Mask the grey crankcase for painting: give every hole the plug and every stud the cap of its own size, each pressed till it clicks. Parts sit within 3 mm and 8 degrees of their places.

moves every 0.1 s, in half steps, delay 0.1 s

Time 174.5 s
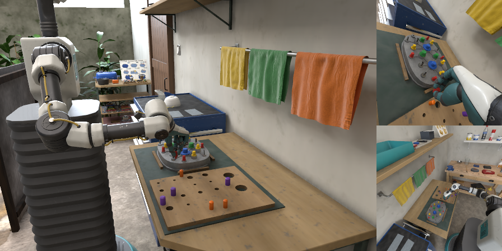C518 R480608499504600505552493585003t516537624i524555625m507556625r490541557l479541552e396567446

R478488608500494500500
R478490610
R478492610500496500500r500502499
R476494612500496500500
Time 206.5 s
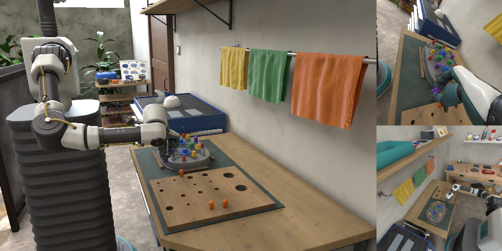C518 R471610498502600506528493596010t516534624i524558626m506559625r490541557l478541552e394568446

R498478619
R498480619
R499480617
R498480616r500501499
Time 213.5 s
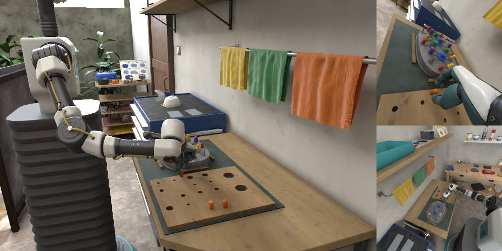C518 R486622490502600507528493596023t515528624i523566625m506566625r490540566l479539560e405575458

R499504501t500505500i500495500m500495500
R499500501t500505500i500495500m500495500
Rt499505500i500495500m500495500
Rt499505500i500495500m500495500
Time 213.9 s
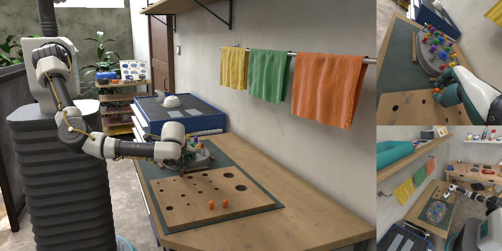C518 R486624489502600507528493596011t516534625i524559626m506559625r490540566l479539560e405575458

Rt499500500i500494500m500498500
Rt500504498i500498499m500499499
R499488501t501509497i499497498m500497498r500500498l500500498
R499478504t502514496i499497498m500495498r500500497l501500497
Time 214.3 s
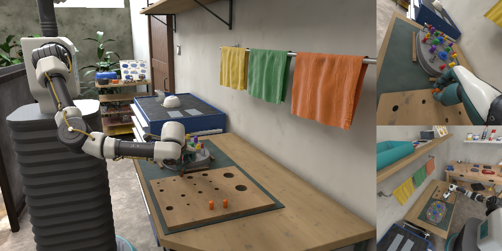C518 R486624490502600507528493596008t515534625i524556626m506558626r490540566l479539560e405575458

R493466518i499496498
R487456533i499495498m500494497r500500497l501501497
R480446551t500510497i499494498r500500497
R475442565l500500498
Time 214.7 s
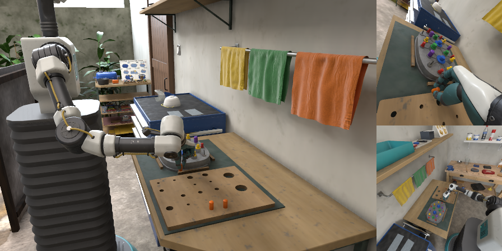C518 R485618493502600507528493596005t516537624i524557625m506558625r490540563l479539557e404574457

R472446571m499495498r500500497l500500498
R475450568
R480460557r500500497l500501498
R485468547
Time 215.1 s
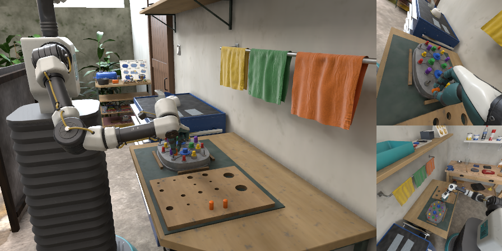C518 R480606508502600506528493596005t516537624i524556625m506557625r491540560l479540554e404575457

R487482533
R490492521r499501498l500501498
R494500511
R497502506
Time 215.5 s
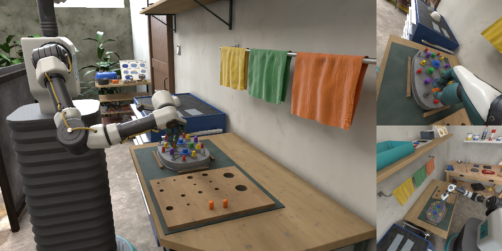C518 R478603513502600507528493596005t516537624i524556625m506557625r490540558l479541552e404576459

R499502501r500502499
hold
hold
R499498501
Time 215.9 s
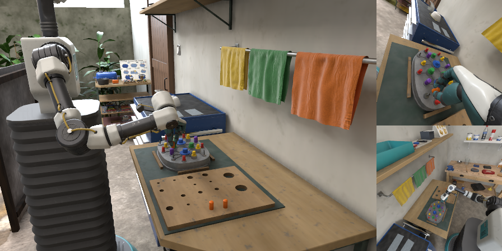C518 R477604513502600507528493596005t516537624i524556625m506557625r490542556l478541551e404577459

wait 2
R497510503487500496500
R496522504479500493500
R496524504483500494500
R497520503
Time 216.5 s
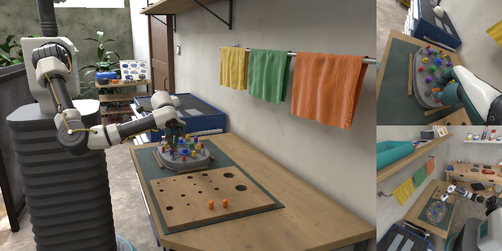C518 R477607513505600499528499596005t516537624i524556625m506557625r490542556l478541551e403578460

R499516501
R499512501
R499510501
R499510501
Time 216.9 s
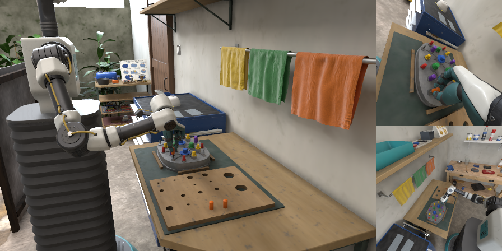C518 R477611513506600496528502596005t516537624i524556625m506557625r490542556l478541551e402579461

hold
hold
hold
R499506501t499510496i498495498l500501500
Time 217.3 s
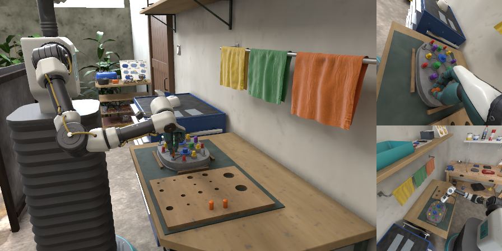C518 R477613513505600497528502596005t516537624i524556625m506557625r490542556l478541551e402580462

R499514501t499508498i499496499m500497499
Rt500503499i500499499m500499499l500500501
R500502503t500499500i501501500m500501500l500499500
Rt501497500i500503500m500503500
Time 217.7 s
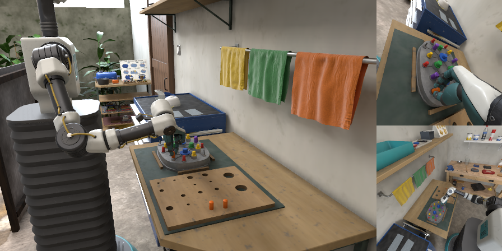C518 R477615513505600497528502596005t515537624i524557625m506558625r490542556l478542551e401581462

Rt500495500i500505500m500505500
Rt500491500i500509500m500509500r500499502l501498502
Rt499493500i500507500m500506500r500498506l501498506
Rt500496500m501503500r500500505l500500505
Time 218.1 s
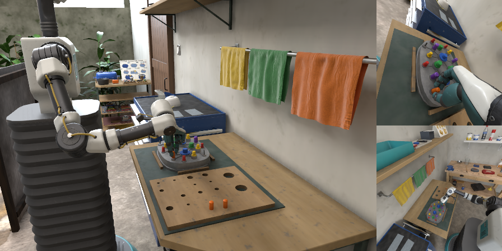C518 R477615513506600496528502596016t516532624i524562625m506563625r490542556l478541551e401581462

R497494503t500499500i499501500r500499503l500500503
R497484503501508499500r500500502l500500502
R500474497501516499500r500500502
R508464477501520499500r500500503
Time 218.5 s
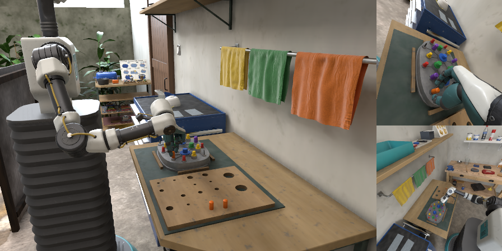C518 R477614514506600497530501596024t515527624i524566625m506566625r490541562l478540556e401580462

R518460456501522499500l501500502
R529468428504524499500r500500502
R537482409504526499500r500500502
R541494399504526499500r500499501l500500501
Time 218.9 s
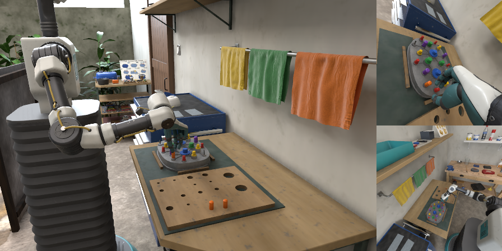C518 R482607502506600498546499589024t515527624i524566625m507566625r490541565l479539559e400570450

R545500398501522499500r500499501
R544504399503524500500
R542506401503528500500
R542508398503530497500
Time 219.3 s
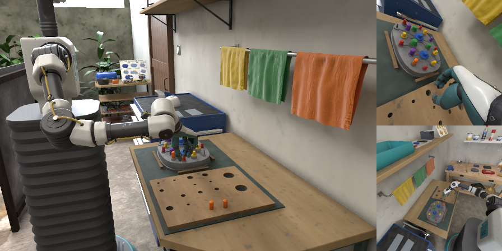C518 R490607483506600500559497581024t515527624i524566625m507566625r490540566l478539559e400564446

R544510399503530497500
R544512399501526499500
R541512402501522501500
R541512405503522500500
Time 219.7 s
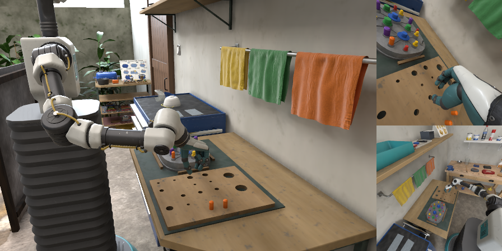C518 R500610462507600501575494566024t515527624i524566625m507566625r490540566l478539559e403562445

R538512411501524499500
R531510426500524500500
R524508442501522501500
R515504462503522500500
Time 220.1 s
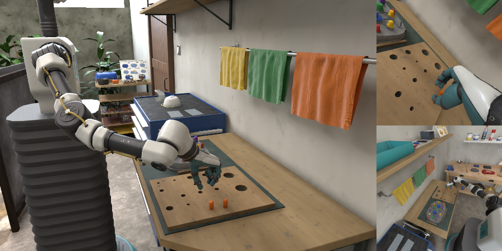C518 R508613442506600502585493553024t515527624i524566625m507566625r490540566l478539559e412560450

R510502476501520499500
R503500492500514500500
R500500500
hold
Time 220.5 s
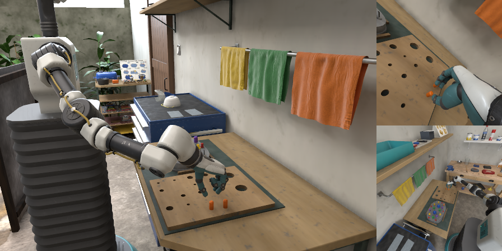C518 R511614436506600503591493541024t515527624i524566625m507566625r490540566l478539559e415559451

R497498503
hold
hold
R497508503
R496522504
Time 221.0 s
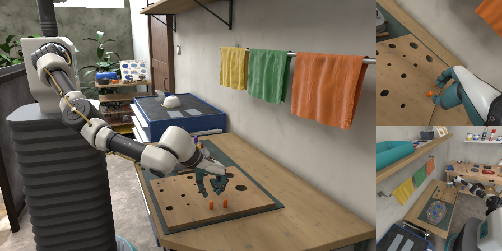C518 R511615436506600503591493540024t515527624i524566625m507566625r490540566l478539559e416559452

R496528504
R497526503
R497518503
R499514504t500505500i500496500m500496500
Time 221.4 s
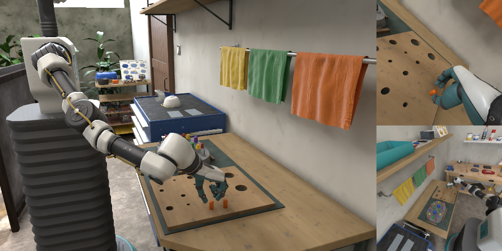C518 R511621436506600503591493540024t515527624i524566625m507566625r490540566l478539559e417560454

R497506503
R497502503t500505500i500496500m500496500
R496498501t500505500i500496500m500495500
Rt500504500i500496500
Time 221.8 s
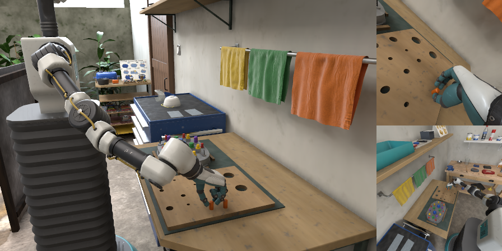C518 R511624436506600503591493540015t515532624i524562625m507562625r490540566l478539559e418560455

Rt499504500i500495500m500495500
Rt499505500i500495500m500495500
Rt499500500i500495500m499500500
Rt500503499i500499500m500499500
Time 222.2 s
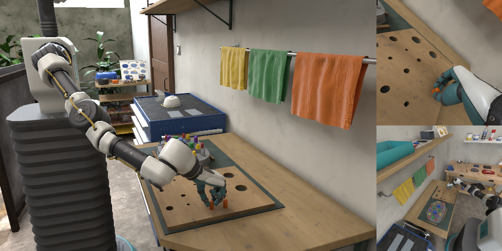C518 R511624436506600503591493540008t515535625i524558626m507558626r490540566l478539559e419560456

R494494503t501508497i499498499m500497498r500500499l500500499
Rt502513496i499497498m500494497r500500497l501500497
Rt501509497
R496494504m499495498r500500497
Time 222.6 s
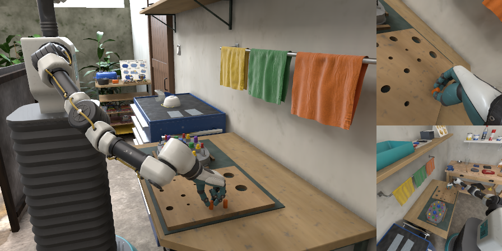C518 R511624436506600503591493540006t515536624i524557625m507558625r490540565l479539558e418561455

Rr500500497l501500498
Rl500500498
R496490501r500500497l500500498
R496478501500498500500t500508498r500500497l500500498
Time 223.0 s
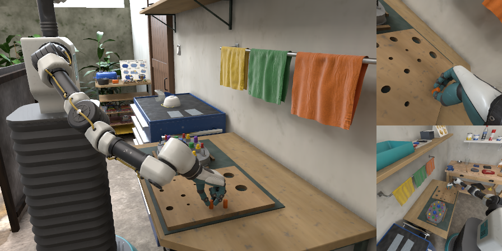C518 R511624436506600503591493540006t515536624i524557625m506557625r490540561l479539555e418561455

R496470518
R497468548500496500500r500501498l500501498
R496470581500494500500
R496468600500494500500
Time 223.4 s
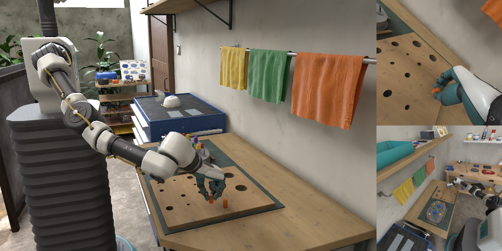C518 R511619440506600503591493542006t515536624i524557625m506557625r491540559l479539553e415561453

R496468612500494500500r499501499l500501499
R498468613500494500500t500510497i499496499
R498468613501494499500t500511497m500495498r500501499l500501499
R498470613503494500500t500511496i499495498r500501499l500501499
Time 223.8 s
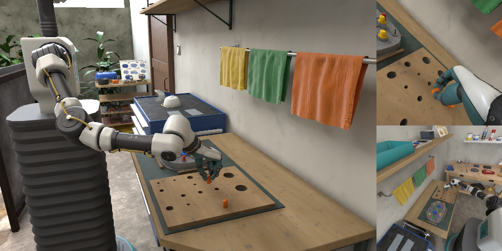C518 R510613462506600502589493546006t515536624i524557625m506557625r490541557l478541552e409565452

R498470613501494501500
R499472615500494500500r500501499
R499474615500494500500t500509497i499496499r500501499
R498476616500494500500t500507498i499497499m500496498
